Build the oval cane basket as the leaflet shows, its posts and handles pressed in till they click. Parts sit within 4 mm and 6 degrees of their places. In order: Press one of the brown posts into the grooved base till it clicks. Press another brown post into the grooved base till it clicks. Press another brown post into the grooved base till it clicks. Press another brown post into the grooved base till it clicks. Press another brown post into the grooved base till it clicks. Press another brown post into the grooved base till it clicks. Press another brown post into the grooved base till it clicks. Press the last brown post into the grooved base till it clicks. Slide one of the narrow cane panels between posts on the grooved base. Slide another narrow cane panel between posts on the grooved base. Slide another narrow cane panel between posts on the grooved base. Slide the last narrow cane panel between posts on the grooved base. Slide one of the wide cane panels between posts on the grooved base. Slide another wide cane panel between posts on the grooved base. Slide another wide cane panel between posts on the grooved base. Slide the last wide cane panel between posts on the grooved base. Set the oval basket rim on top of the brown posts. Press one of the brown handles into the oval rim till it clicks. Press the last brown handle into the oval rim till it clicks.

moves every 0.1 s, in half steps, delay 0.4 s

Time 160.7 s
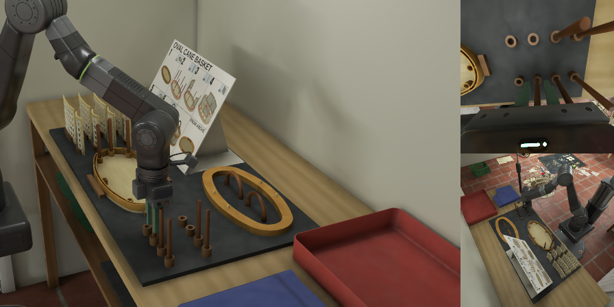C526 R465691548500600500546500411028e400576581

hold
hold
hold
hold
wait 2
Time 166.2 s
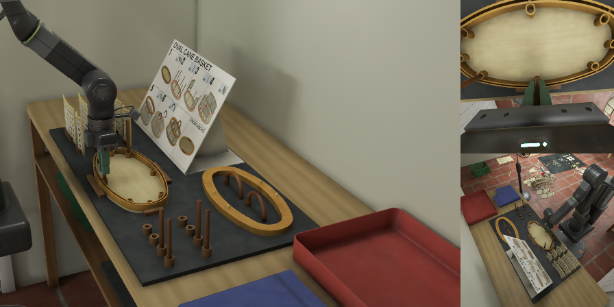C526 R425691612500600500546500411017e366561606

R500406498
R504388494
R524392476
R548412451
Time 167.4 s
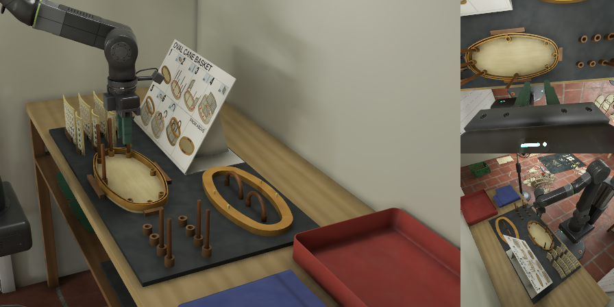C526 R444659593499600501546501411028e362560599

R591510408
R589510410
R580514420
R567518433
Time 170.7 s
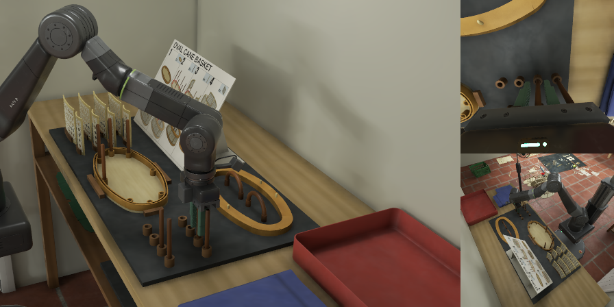C526 R490692548500600500546500411028e416588581

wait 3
R498470502
R495446508
R479448541
R464464578
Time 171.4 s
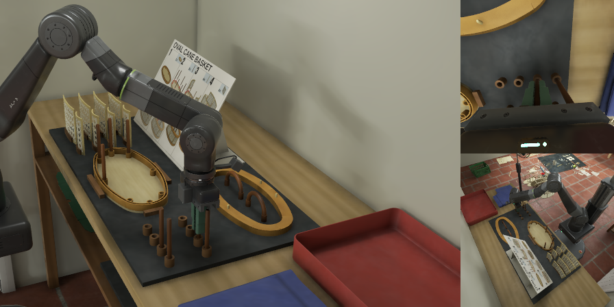C526 R490692548500600500546500411009e416588581

R457478599
R452490605
R450494609
R450494609
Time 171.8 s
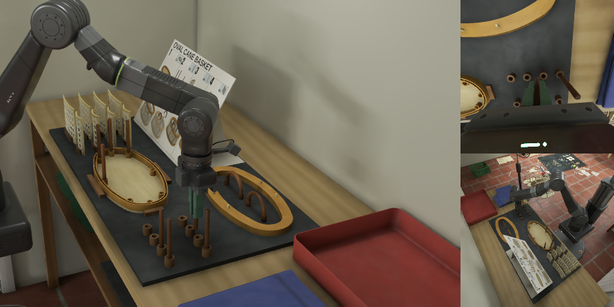C526 R487683554500600500546500411009e412583583

R450496609
R450496609
R450494609
R450494609
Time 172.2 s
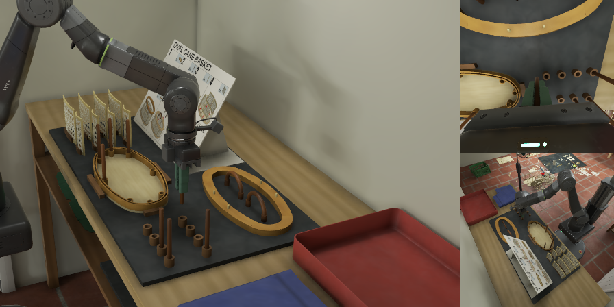C526 R477681578500600500546500411009e401575594

R450496609
R452496607
R457500595
R464508578
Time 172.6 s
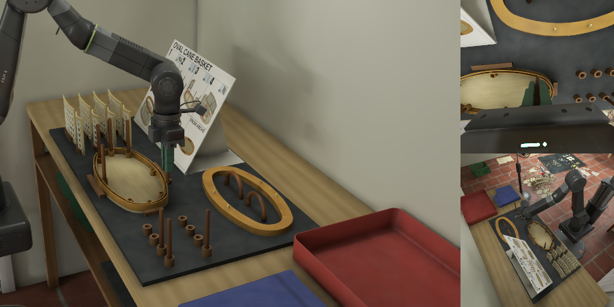C526 R466680602500600499546499411009e391570604

R478518547
R491524519
R498518504
hold
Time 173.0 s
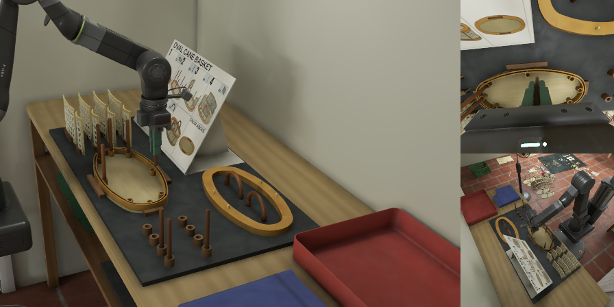C526 R457680624500600499546499411009e383567611

R498498498
hold
hold
hold
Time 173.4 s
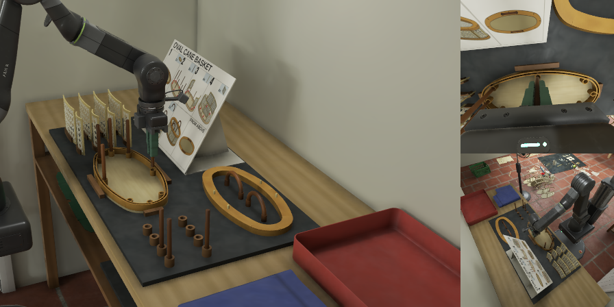C526 R455685628500600500546500411009e384568614

hold
R500500498
hold
hold
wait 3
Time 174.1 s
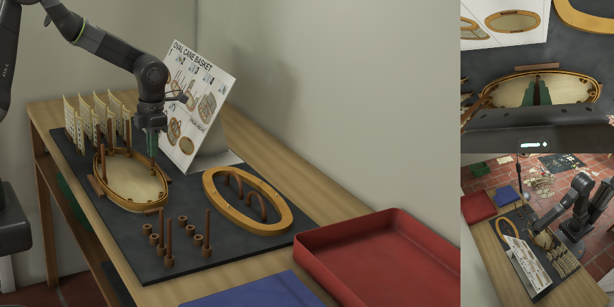C526 R455684628500600500546500411009e384568614

hold
R498508500
R496520500
R498528500
R498530500
R498530500
R498524500
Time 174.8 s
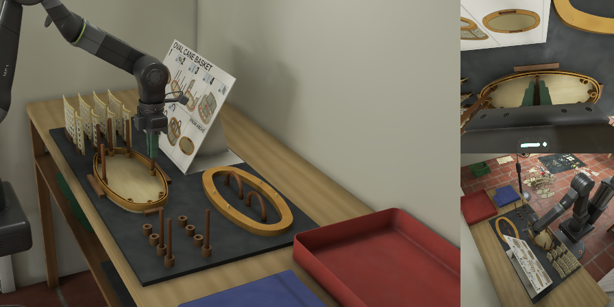C526 R455686628500600500546500411009e385568615

R498524500
hold
hold
R498520500500500500519
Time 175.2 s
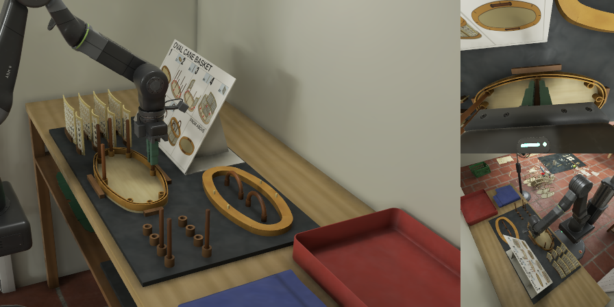C526 R455691628500600500546500411009e388570616

R498514500
R498508500
R498504500
R498500500
R498488500
R498464500
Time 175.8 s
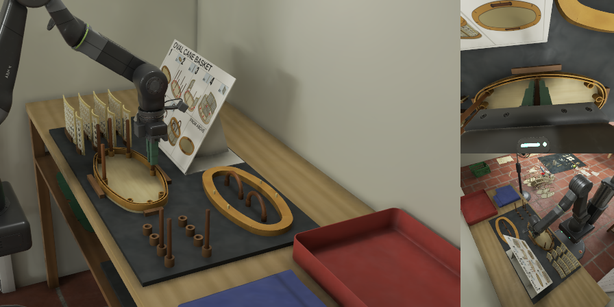C526 R455691628500600500546500411009e388570616

R498436498
R498404498
R501384492
R505390464
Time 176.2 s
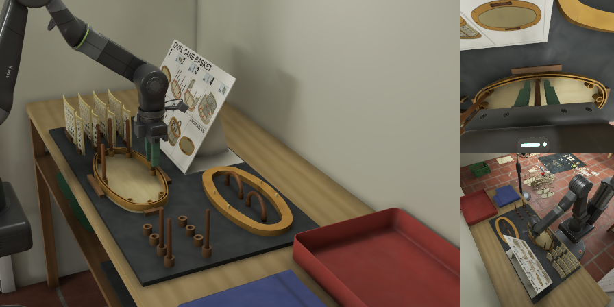C526 R455690628500600500546500411028e387569616

R509412432
R515452401
R519488381
R521504375
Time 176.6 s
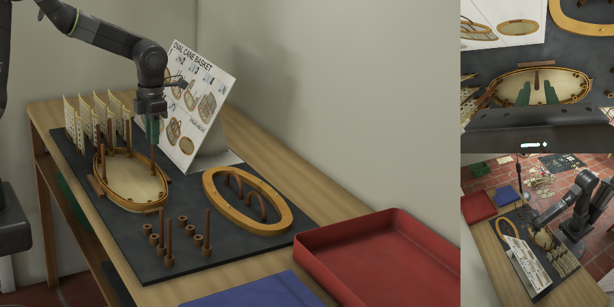C526 R455671627500600500546500411028e377565611

R519508375
R519510373
R519510373
R519510373
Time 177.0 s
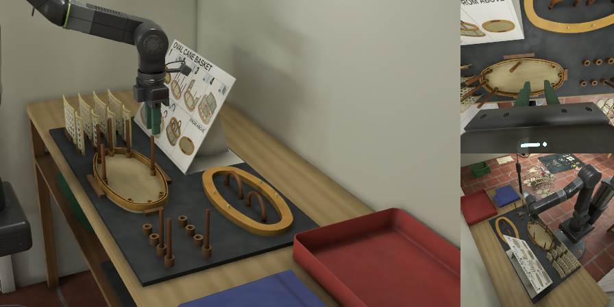C526 R458659607500600501546500411028e374563603

R519508373
R521508375
R521510377498500500500
R518514387
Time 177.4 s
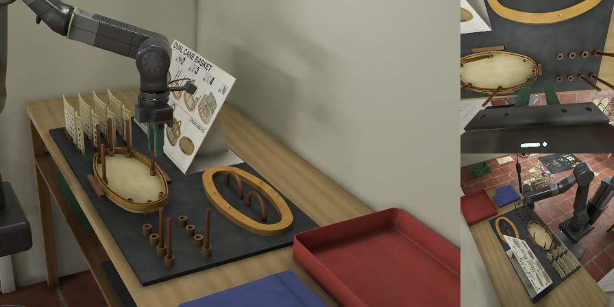C526 R463661579500600501546501411028e380564596

R513516405
R506524442
R502528478
R500518496
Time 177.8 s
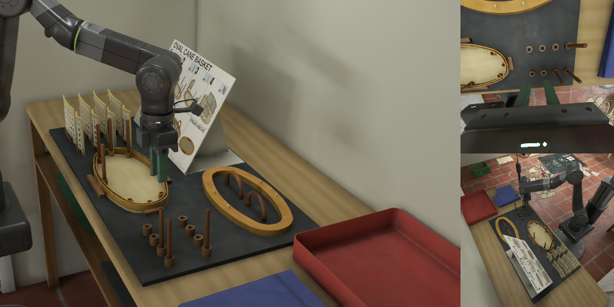C526 R468663552500600501546501411028e389569586

hold
hold
hold
hold
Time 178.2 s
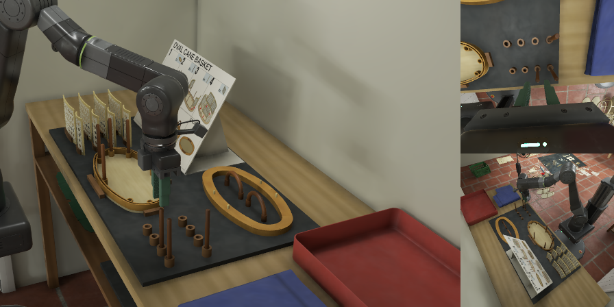C526 R470668537500600500546500411028e395573579

hold
R498498504
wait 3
R498530502
R498564502
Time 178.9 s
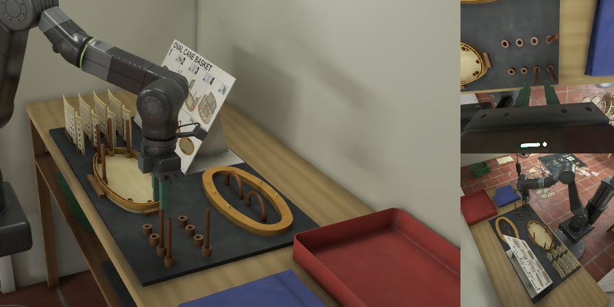C526 R470669537500600500546500411028e396573579

R498584502
R498586502
R498568502
R498544502
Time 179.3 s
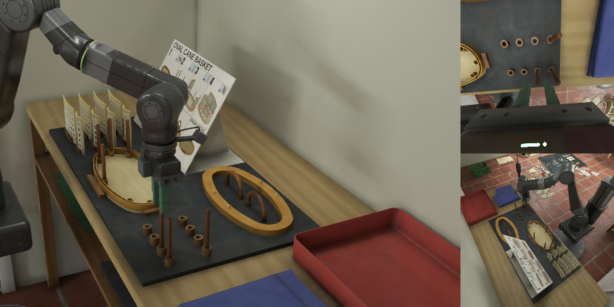C526 R470674538500600500546500411028e397574579

R498520500
R498504500
hold
hold
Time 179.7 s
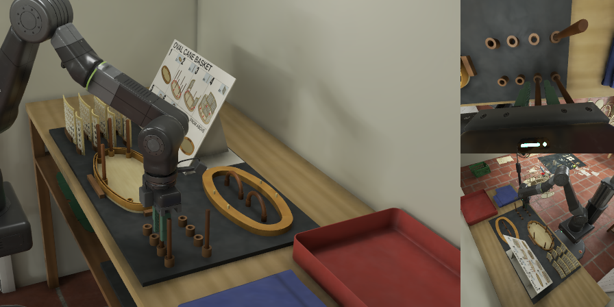C526 R470690538500600500546500411028e404579577

R498498502500500500472
hold
hold
hold
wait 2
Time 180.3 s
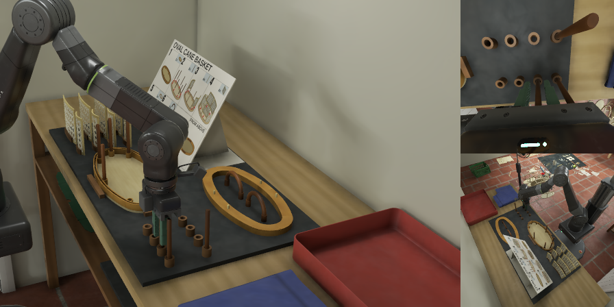C526 R470692538500600500546500411028e405580576

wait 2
R498472502
R495446508
R479446535
R463462567
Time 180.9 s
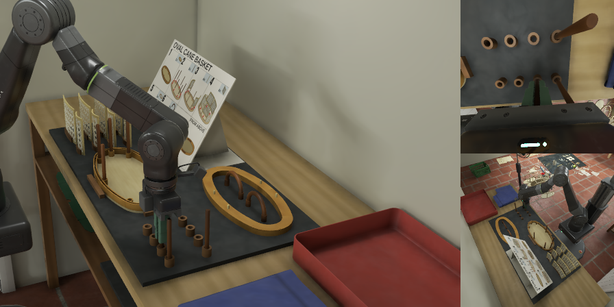C526 R470692538500600500546500411009e405580576

R453478587
R449488596
R449494598
R449494596
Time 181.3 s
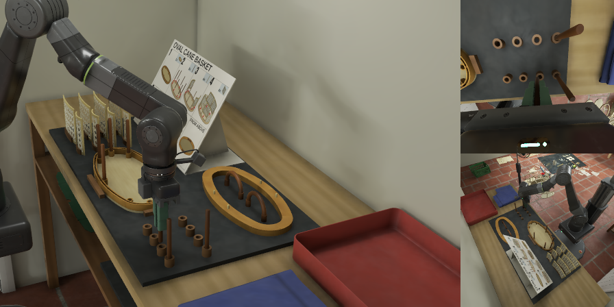C526 R469684541500600500546500411009e400576579

R449494596
R449496594
R456502583
R465508566
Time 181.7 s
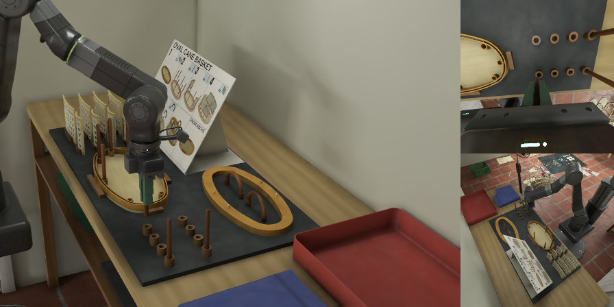C526 R458681561500600500546500411009e388568589

R479516539
R491522515
R498516502
R500506500
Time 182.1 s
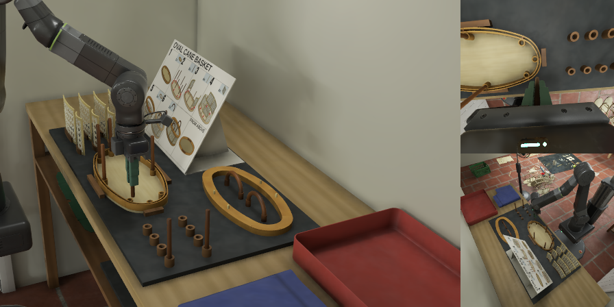C526 R447680582500600499546499411009e377564597

hold
hold
hold
hold
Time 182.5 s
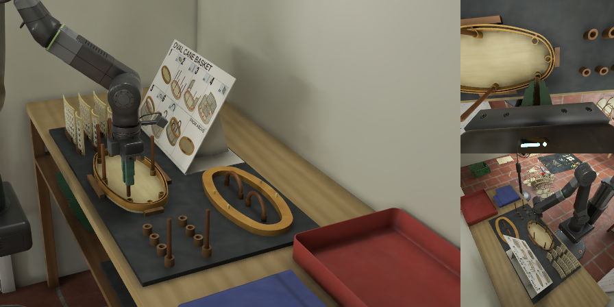C526 R445684587500600500546500411009e377564598

hold
R500508500
R500520500
R500530502
R500534502
R498532500
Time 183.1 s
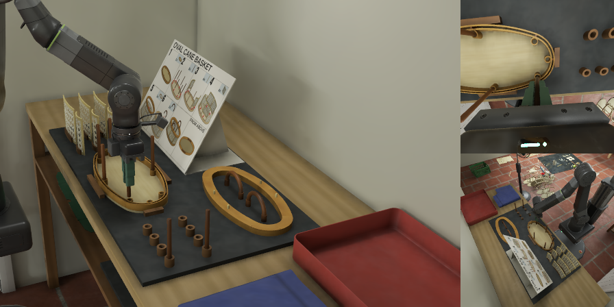C526 R445685587500600500546500411009e377564598

R498528500
R498528500
hold
hold
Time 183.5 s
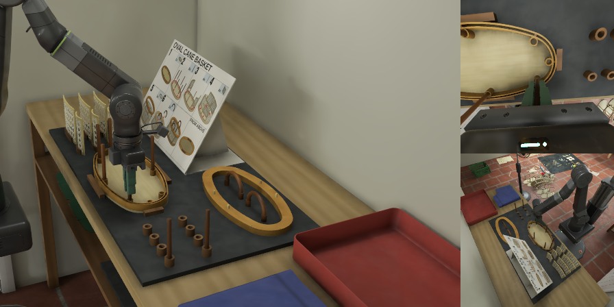C526 R445691587500600500546500411009e382565599

R498520500500502502519
R498514500
R498508500500500500500
R498504500
R498500500
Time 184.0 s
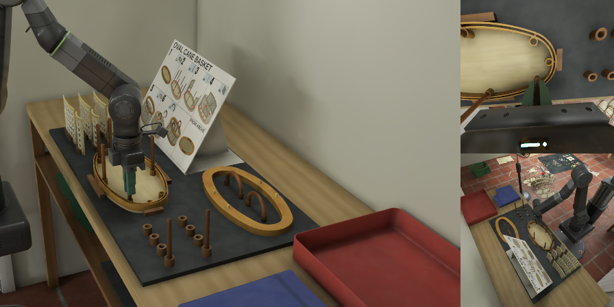C526 R445691587500600500546500411009e383565599

R498490502
R498468502
R498442500
R498412498
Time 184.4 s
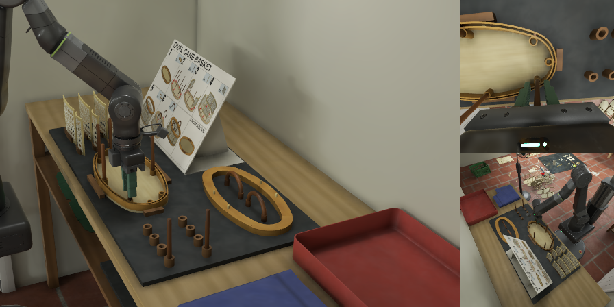C526 R445691587500600500546500411028e382566599

R504394496
R522398480
R543416457
R565450435
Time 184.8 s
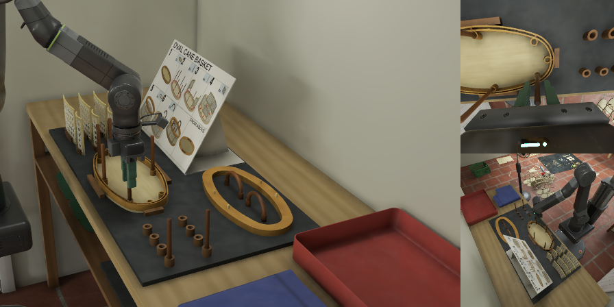C526 R445682587500600500546500411028e377564598

R580482422
R584498418
R584502418498500500500
R584502418
